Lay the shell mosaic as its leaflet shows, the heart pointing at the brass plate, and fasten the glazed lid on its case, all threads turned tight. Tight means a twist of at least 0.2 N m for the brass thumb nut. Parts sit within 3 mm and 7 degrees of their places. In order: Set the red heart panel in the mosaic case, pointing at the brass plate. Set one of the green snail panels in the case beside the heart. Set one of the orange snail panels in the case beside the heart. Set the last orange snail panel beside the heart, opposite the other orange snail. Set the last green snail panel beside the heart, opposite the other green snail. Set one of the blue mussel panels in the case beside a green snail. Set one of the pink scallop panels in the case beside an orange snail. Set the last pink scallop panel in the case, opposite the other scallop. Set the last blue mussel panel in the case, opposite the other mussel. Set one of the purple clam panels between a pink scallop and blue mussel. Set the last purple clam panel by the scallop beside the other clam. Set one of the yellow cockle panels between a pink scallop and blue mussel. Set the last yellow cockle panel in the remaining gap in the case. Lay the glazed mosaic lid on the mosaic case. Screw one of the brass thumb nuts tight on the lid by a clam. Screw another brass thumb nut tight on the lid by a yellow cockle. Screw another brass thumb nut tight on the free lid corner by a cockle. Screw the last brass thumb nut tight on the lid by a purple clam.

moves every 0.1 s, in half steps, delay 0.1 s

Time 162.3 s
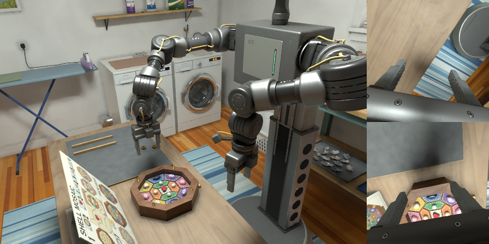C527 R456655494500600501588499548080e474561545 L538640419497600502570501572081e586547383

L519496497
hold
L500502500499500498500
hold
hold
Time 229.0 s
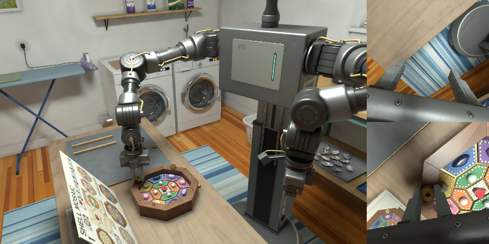C527 R446673468500600500600500496023e446572520 L568638394497600501541500591081e622547373

R500500500498614501500
R500500500498612501500
R500500500500614500500
R500500500500612500500
R500500500501614502500
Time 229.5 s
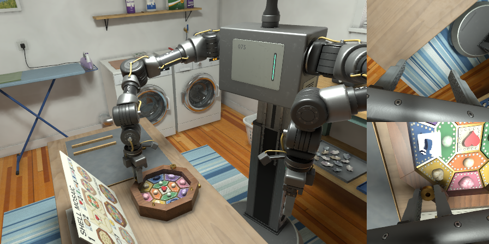C527 R446673468500600500549500413023e446578522 L568638393497600501541500591081e623547373

R500500500501612502500
R500500500500614500500e498498501
R500500500500614500500
R500500500501614502500e497486500
R500500500501612502500
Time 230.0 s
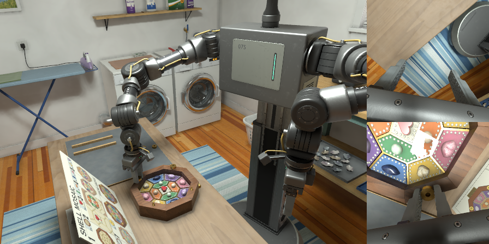C527 R446673468500600500462500408023e446582524 L568638394497600501541500591081e622547373

R501500502501614502500e499490498
R501500502500614500500
R501500502500614500500e497490500
R501500502500614500500
R501500502500612500500e497490500
